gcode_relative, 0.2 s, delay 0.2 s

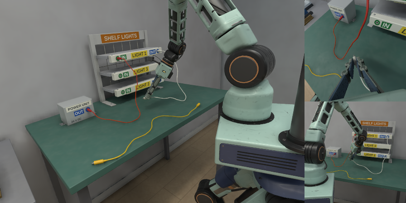R 477 -242 894, 52 24 -82, 42 -91 0, 12. Base. Camera 61 579 1193, 41 -84 -34, -91 -40 -9

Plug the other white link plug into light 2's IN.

G91 G1 X17.3 Y-29.9 Z1.3 A-0.3 B0.0 C-8.2 S0.3
